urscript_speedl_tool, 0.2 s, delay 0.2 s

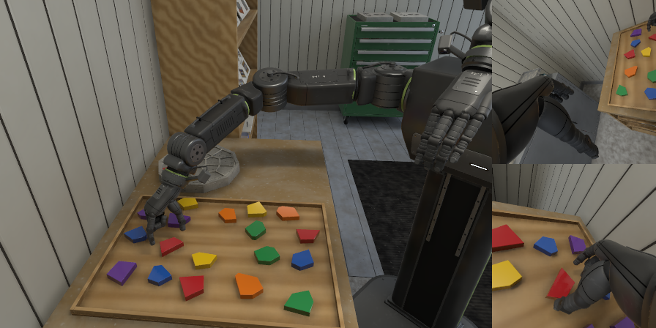R -189 536 596, 12 98 -15, -80 0 -61, 43, tips 13 1 105, 13 77 106, 5 37 62, -8 34 56, -18 33 50. L 289 245 456, 0 100 0, 76 0 65, 81, tips 13 10 103, 18 -89 104, 3 -90 105, -11 -90 102, -24 -88 86. Base. Camera 586, -1 51 86, 100 1 0

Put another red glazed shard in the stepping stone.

speedl(in_tool([-0.012, 0.004, 0.046, 0.00, 0.00, 0.00]), a=5) # right
rq_move(142) # right
set_thumb([0.000, 0.007, 0.000]) # right
set_index([0.000, -0.010, 0.000]) # right
set_middle([0.000, 0.000, 0.000]) # right
set_ring([0.000, 0.000, 0.000]) # right
set_little([0.000, 0.000, 0.000]) # right
speedl(in_tool([0.000, 0.000, 0.000, 0.00, 0.00, 0.00]), a=5) # left
rq_move(0) # left
set_thumb([0.000, 0.000, 0.000]) # left
set_index([0.000, 0.000, 0.000]) # left
set_middle([0.000, 0.000, 0.000]) # left
set_ring([0.000, 0.000, 0.000]) # left
set_little([0.000, 0.000, 0.000]) # left
set_base([0.000, 0.000, 0.00])
